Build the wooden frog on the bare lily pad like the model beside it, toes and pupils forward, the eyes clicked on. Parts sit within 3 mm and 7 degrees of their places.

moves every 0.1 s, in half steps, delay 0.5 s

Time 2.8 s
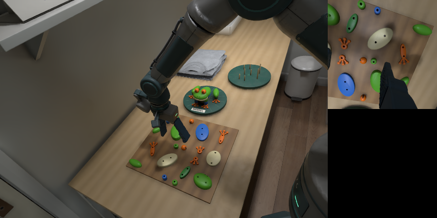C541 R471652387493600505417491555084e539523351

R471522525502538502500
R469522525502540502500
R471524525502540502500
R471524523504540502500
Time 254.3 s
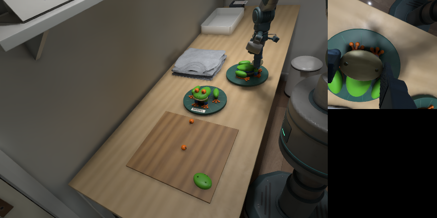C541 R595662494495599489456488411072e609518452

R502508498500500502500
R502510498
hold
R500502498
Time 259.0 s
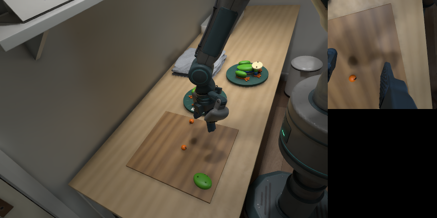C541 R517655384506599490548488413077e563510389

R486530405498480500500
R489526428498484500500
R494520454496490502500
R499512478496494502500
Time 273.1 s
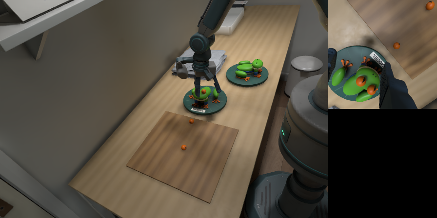C541 R510650435488599500401488497077e569510410

R504526500500508502500
R504510500
R502502500
hold
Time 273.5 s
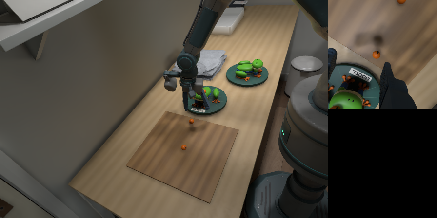C541 R497662427488599503403488521077e556520407

hold
hold
R502496500
hold
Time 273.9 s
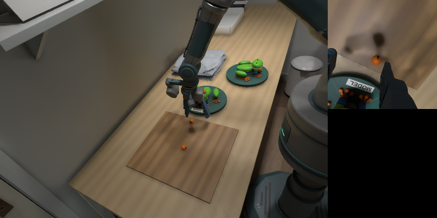C541 R497669427487599504405487528077e552524408

hold
R504496502
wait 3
R498510500500504500460
R496524502500510500460
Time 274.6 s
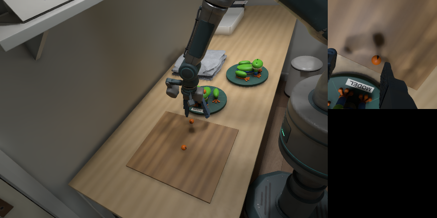C541 R497669427487599504405487528077e551524408

R496532502500510500460
R496532502500510500460
R498530500500506502482
R502528500
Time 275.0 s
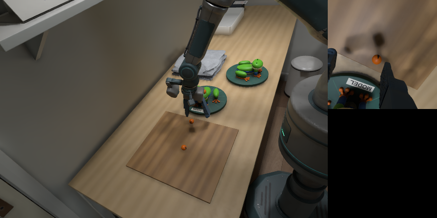C541 R497669427487599504405487528077e552524409

R504524500
R502520500
R500510498
R502502498
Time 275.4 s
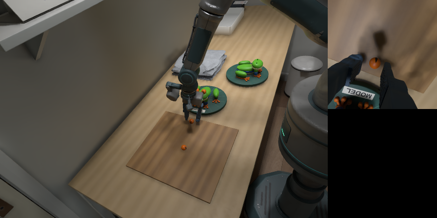C541 R496676428488599504407487535037e548529410

hold
hold
R502498500500500500479
hold
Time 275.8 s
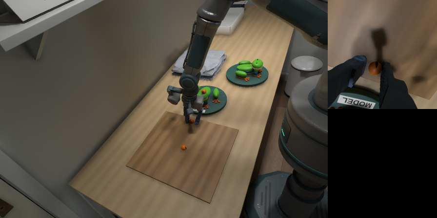C541 R496681428487599504407486535030e545533411

hold
hold
hold
hold
hold
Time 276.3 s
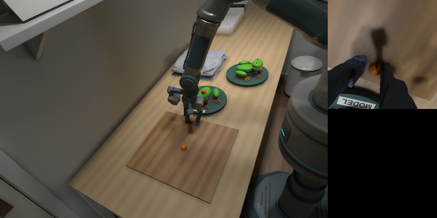C541 R496682428487599505407486535030e545533411

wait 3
R502478500
R500456500500498500500
R500426498500490500500
R502406498500480500500
R502392500500472500500
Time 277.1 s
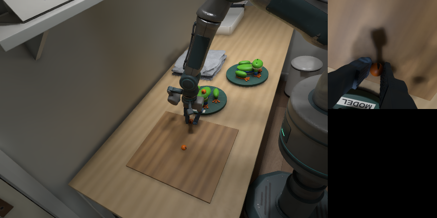C541 R496682428487599504407486535021e545533411

R508394506500470500500
R531414525500468500500
R560440543500468500500
R581470558498470502500
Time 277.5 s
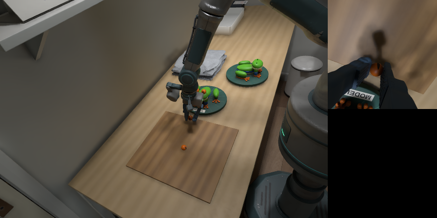C541 R496674428487599504406486533021e549528409

R587488564500470502500
R589498566500470500500
R591498564500468498500
R591498564500468500500
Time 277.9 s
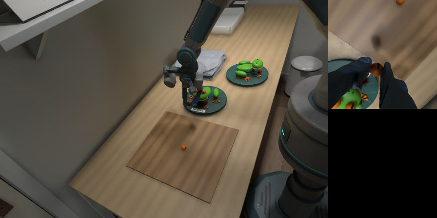C541 R499653429486599502402486512021e562514407

R591498564502468500500
R591500564502470500500
R591500564500470500500
R589498564500468500500
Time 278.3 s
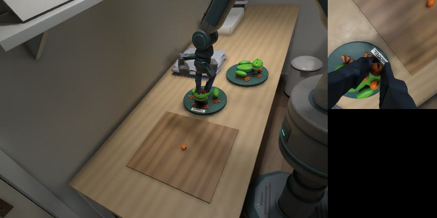C541 R516649442484599498402484490021e573509414

R589498564500468500500
R589500562500468498500
R591502564502468498500
R591504564502468500500
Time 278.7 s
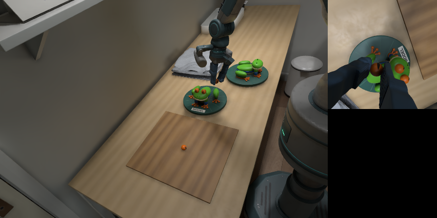C541 R535649456485599495407484468021e583507423

R591504562500470500500
R591504562500470498500
R589506564500468498500
R589508564500468500500
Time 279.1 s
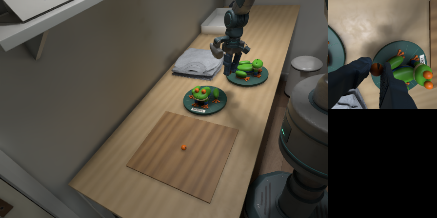C541 R553650470485598490416482448021e592508432

R589508564500468500500
R587508560502470498500
R579510554502472498500
R558512539500480498500
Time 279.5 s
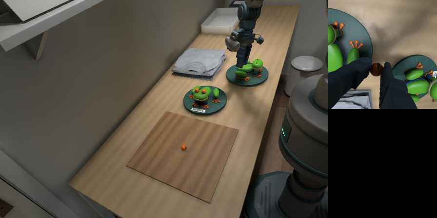C541 R572651483487598487430482431021e601511440

R537514524500486498500
R519508511
R506502504502498500500
R502498498
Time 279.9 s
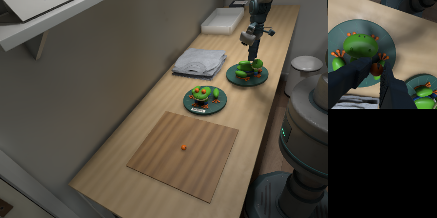C541 R590653497490598484447481417021e610516449

hold
hold
hold
hold
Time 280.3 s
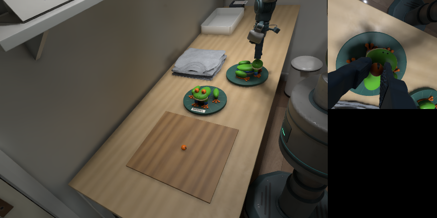C541 R599655503492598483456481412021e613520454

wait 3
R502500496
R502504496
R502508496
R500508498
R500510498
R502510498
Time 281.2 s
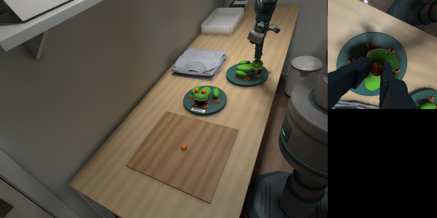C541 R599656504492598484456482412021e613520454

R502506498
hold
hold
R502504496
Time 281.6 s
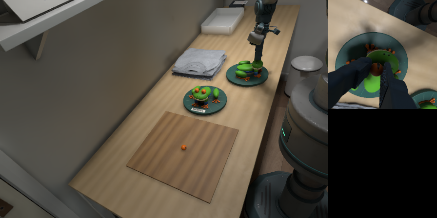C541 R599658504492598484456482412021e613521455

R502508496
R502514496
R502518496
R502518496
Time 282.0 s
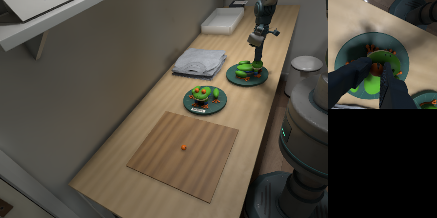C541 R599659504492598484456482412021e613522456

hold
R502512496
R502506496
R502502496
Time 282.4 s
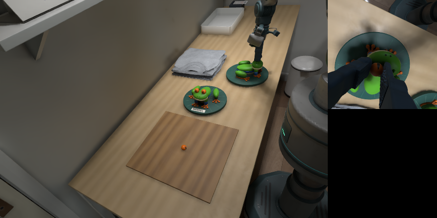C541 R599659504492598484456483412021e613522456

R502498496
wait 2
R502498496500500500510
R502498496500500500506
hold
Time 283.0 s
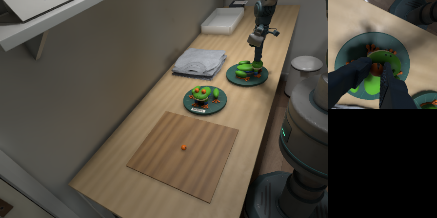C541 R599660504492598484456482412021e613522456

hold
hold
hold
hold
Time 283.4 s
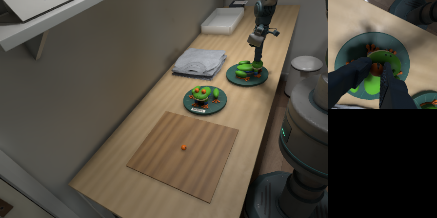C541 R599660504492598484456482412026e613522456

hold
R500496496
R500492496
R500476496
R498458492500496500500
R481444475500488500500
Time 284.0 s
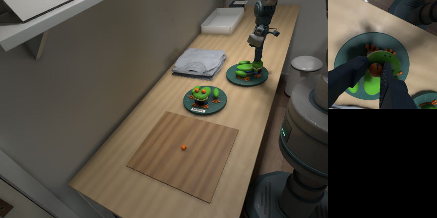C541 R599660503492598484456482412027e613522456

R458444456502482500500
R437462435502476500500
R426486423500474500500
R424498419498474500500
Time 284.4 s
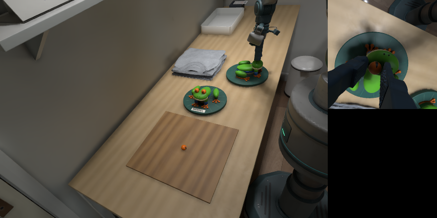C541 R599657503492598484457482412027e613521455

R422500420500476500500
R422500418500476502500
R422500418500474502500
R424500417500474502500
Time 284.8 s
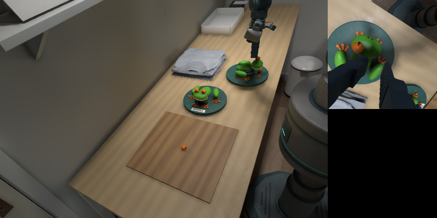C541 R589648493495599484470483406027e609513446

R424500419500474502500
R424500417500476502500
R422500418500476502500
R424500415500474502500
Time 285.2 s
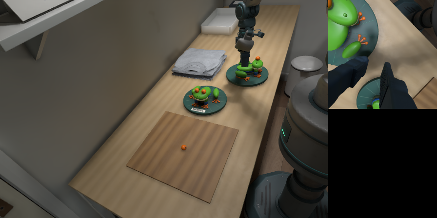C541 R573649476498599484487483402027e599509437

R424500417500474502500
R424500417500474502500
R424500417498476500500
R424500415498476502500
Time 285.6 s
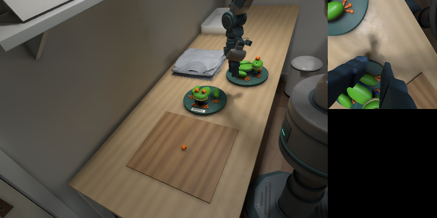C541 R559649462501599484503484401027e590507429

R424500415500474502500
R424502415500474502500
R424506415500476502500
R426514417498476502500
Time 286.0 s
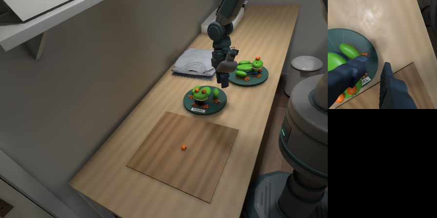C541 R541649443504599486524485404027e580507420

R428520417498474502500
R428528419500474502500
R430534419500474502500
R430538421500476502500
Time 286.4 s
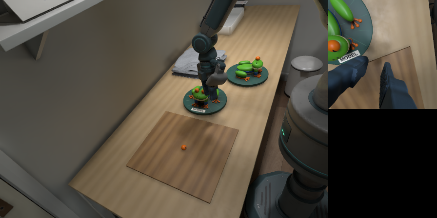C541 R527650427506599487539485409027e571509411

R432542423498476502500
R436544427498476502500
R443542433498478502500
R458536450500482502500
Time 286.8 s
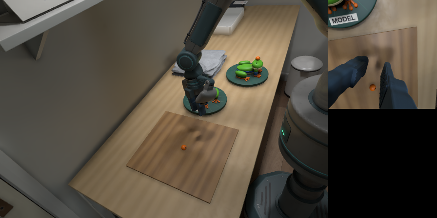C541 R510655408509599489557486419027e560514402

R473526469500488502500
R487514489
R496504498498498502500
R500500500
